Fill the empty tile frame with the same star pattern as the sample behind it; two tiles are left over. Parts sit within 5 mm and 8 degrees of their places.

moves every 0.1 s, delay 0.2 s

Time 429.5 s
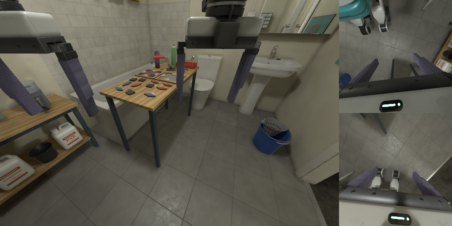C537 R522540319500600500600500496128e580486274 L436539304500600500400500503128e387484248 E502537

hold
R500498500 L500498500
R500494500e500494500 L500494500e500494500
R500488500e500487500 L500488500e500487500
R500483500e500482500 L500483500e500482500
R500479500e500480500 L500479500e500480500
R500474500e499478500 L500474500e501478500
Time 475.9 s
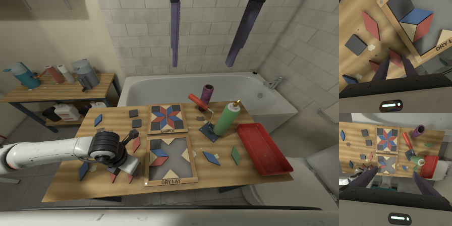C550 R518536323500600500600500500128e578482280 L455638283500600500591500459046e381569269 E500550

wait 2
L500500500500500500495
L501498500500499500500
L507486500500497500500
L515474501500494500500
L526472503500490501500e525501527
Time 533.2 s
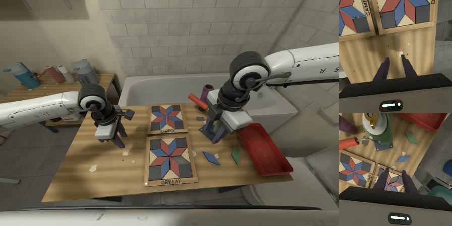C550 R539605304500600500522500402046e606511283 L444620309499600500507500400042e378549275 E500550

R510537491500519500500
R510536491500519500500
R510533493500518500500
R509530494500518500500e508524498
R507525495500517500500e508524497
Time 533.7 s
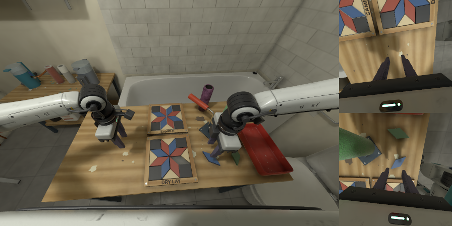C550 R544623299500600500490500400046e609522284 L444620309499600500507500400042e378549275 E500550

R506521496501515500500e506518497
R505515498501512500500e504508498
R503509498500508500500
R501504499500504500500
hold
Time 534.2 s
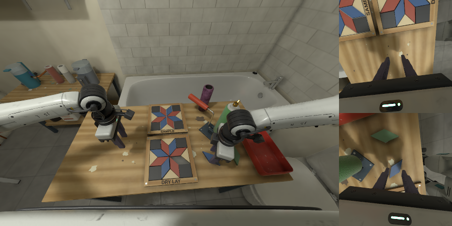C550 R547633298500600500465500406046e612530283 L444620309499600500507500400042e378549275 E500550

R500500500
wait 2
R500507501
R500513501
R500511500
R500506500500500500487
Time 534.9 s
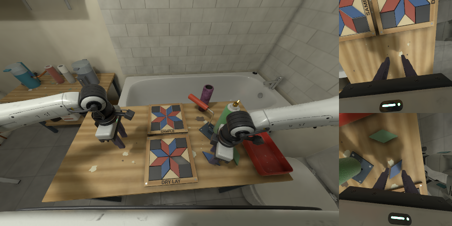C550 R547636298500600500465500406046e611532284 L445620309499600500507500400042e378549275 E500550

R500503501
R500502500e503506498
R500501500
hold
hold
